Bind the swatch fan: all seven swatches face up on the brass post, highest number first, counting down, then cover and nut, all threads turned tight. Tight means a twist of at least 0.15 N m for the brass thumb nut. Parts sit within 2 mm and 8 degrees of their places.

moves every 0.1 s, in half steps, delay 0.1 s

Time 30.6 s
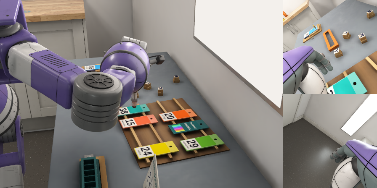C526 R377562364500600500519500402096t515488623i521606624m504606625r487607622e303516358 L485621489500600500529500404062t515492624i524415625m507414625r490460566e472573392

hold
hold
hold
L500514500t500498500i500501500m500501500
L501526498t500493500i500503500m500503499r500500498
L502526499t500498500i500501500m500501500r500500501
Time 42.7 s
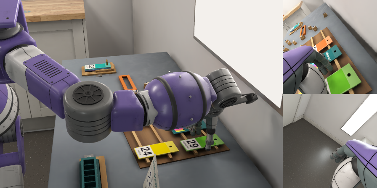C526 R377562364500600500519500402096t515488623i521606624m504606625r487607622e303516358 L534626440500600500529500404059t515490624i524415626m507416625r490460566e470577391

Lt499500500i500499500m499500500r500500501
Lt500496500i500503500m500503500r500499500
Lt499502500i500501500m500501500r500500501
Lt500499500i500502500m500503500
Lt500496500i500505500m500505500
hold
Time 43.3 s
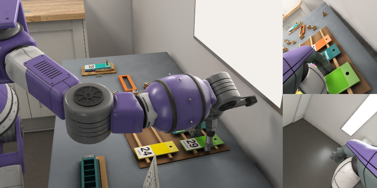C526 R377562364500600500519500402096t515488623i521606624m504606625r487607622e303516358 L534627440500600500529500404053t515487625i524418625m506419625r490460566e470577391

Lt500496500i500505500m500505500
Lt500496500i500505500m500505500
Lt500501500i500505500m499500500
Lt500499500i500501500m500501500
Lt500494499i500501499m500502499r500500499
L501500498t500491499i500502500m500503500r500500497
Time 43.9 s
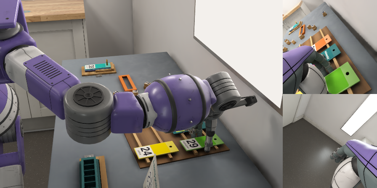C526 R377562364500600500519500402096t515488623i521606624m504606625r487607622e303516358 L534627440500600500529500404048t515486625i524423625m506423625r490460566e470577391

L500488500
L499472504i499504500m500504499r500500497
L489456517i499505499m500505498r500500497
L478450533m500505499r500500497e497478489
L462466557e491486487
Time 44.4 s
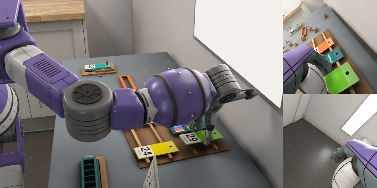C526 R377562364500600500519500402096t515488623i521606624m504606625r487607622e303516358 L533620442500600500529500404046t515484624i523423625m506423625r490460561e470574389

L449484579t501492499r500499497e495498494
L442496589500502500500e496506499
L442500589e501508504
L440498590502502501500r500499499e509506511
L440498589502502501500e514502515
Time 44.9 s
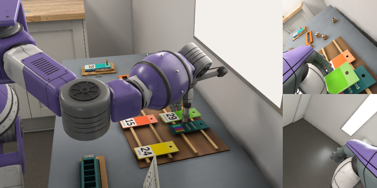C526 R377562364500600500519500402096t515488623i521606624m504606625r487607622e303516358 L518617464500600499528499404046t515485624i523423625m506423625r490459558e470574389

L442498589502502501500e519500520
L441498591502502501500e525498528
L442498589502502501500e529496536
L440500590
L443500587500502500500
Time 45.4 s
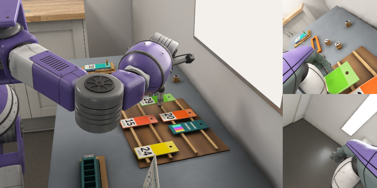C526 R377561364500600500519500402096t515488623i521606624m504606625r487607622e303516358 L502616489500600500526500403046t515485624i523423625m506423625r490458558e477573398

L442498589
L442498589502502501500
L442498589502504501500
L440498590
L443498587
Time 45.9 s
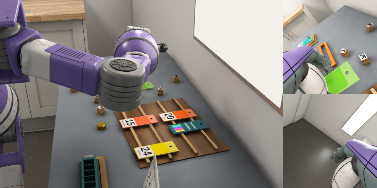C526 R377562364500600500519500402096t515488623i521606624m504606625r487607622e303516358 L486616514500600499523499403046t515485624i523423625m506423625r490458558e487570418

L442498589502502501500
L443500587502504501500
L443500587
L442498589500502500500
L440498589
